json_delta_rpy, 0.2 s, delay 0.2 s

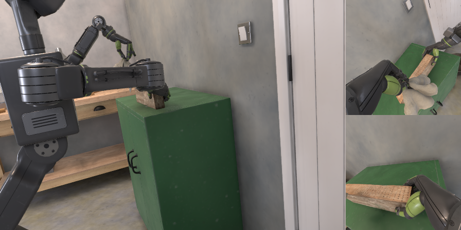R 483 343 963, -1 80 -61, 100 2 0, 44, tips 14 14 124, 21 72 126, 4 73 126, -13 74 121, -27 74 109. L 395 494 1161, 1 -1 -100, -94 34 -1, 0, tips 16 -40 124, 22 -52 126, 4 -49 124, -12 -47 122, -28 -89 109. Camera 111 -957 1172, 31 92 -23, 93 -35 -14

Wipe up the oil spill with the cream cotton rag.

{"right": {"grip": 0.30}}
